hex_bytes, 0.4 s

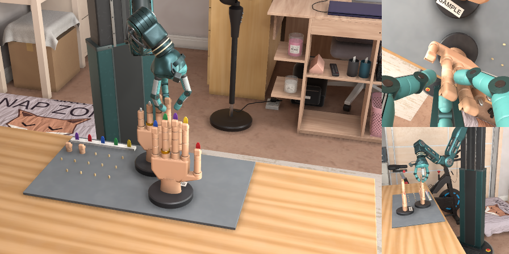R -56 721 1457, 0 100 0, -97 0 24, 27, tips 0 -22 152, 19 11 152, -18 11 152. Base. Camera 1792, 0 48 88, 100 -1 0

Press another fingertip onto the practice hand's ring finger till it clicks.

8038126027FB8079D5D0C800800800800800800800800800800800800
